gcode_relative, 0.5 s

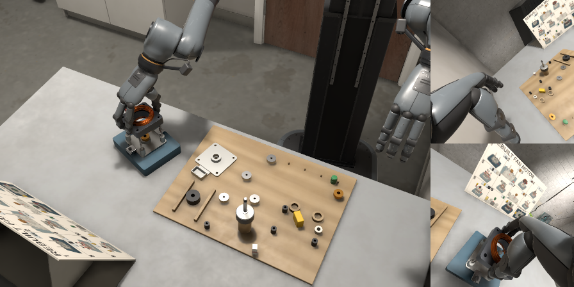R 427 -523 130, -2 -2 -100, 80 -60 0, 78, tips 17 1 124, 28 96 126, 6 95 125, -14 43 57. L 523 60 316, 0 0 -100, -93 36 0, 96, tips 17 13 122, 29 -106 123, 6 -107 125, -18 -107 121. Base. Camera 1204 -129 1038, -62 -16 -77, -22 98 -3

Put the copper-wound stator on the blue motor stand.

T1 G91 G1 X-0.7 Y-1.2 Z-11.7 A-0.9 B0.4 C0.0 S62.6
T1 M100 (thumb) -0.4 0.1 -1.0
T1 M100 (index) 0.9 1.2 0.2
